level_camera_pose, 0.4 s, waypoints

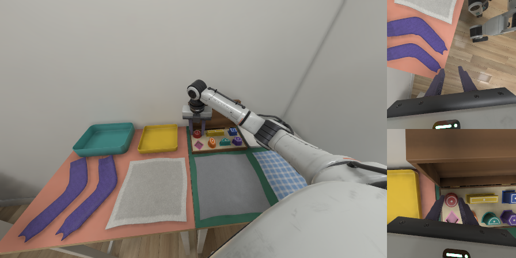R 20 452 521, 2 98 18, 100 -1 -9, 46. L -427 338 44, 0 100 0, 52 0 -86, 44. Base. Head -31 39. Camera 1273, 0 64 77, 100 0 0
R505613380502598518600499491046 L393585261500600500552500414044 B500500500 E500500

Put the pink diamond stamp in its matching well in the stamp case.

R507607380501598518600500491046 L393584261500600500552500415044
